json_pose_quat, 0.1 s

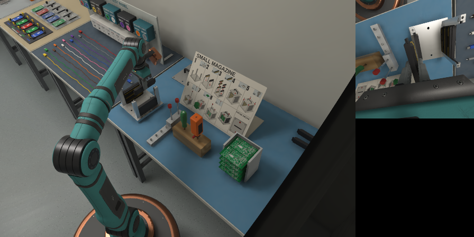R 548 218 208, 0 -1 -100, 17 99 -1, 17. Base. Camera -100 -608 1142, 47 45 -76, 62 -78 -8
{"arm": {"position": [0.548, 0.218, 0.208], "rotation": [0.001, -0.083, -0.997, 0.005], "gripper": 0.017}, "base": [0.000, 0.000, 0.000]}

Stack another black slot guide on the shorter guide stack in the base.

{"arm": {"position": [0.548, 0.235, 0.181], "rotation": [0.002, -0.084, -0.996, 0.000], "gripper": 0.000}}
